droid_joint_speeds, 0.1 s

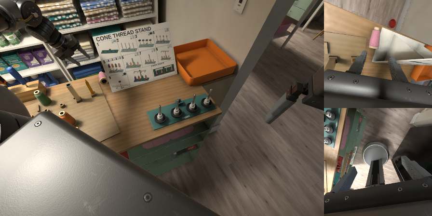R joints 132 24 -91 130 -76 39 -160, 362 -137 1269, 0 0 -100, 0 -100 0, 110. L joints 110 82 -120 69 -59 17 -40, 480 704 1046, 40 -11 -91, 76 -51 40, 54. Torso joints 838. Base. Head 29 54. Camera 113 35 1524, 51 29 -81, 49 -87 0

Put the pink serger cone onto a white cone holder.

[0.00, 0.01, 0.00, 0.01, 0.00, 0.00, 0.00, 0.00, -0.80, -0.30, -0.02, -0.67, 0.81, 0.71, 0.17, 0.51, 0.000, 0.000, 0.000, 0.00, 0.00, 0.00]
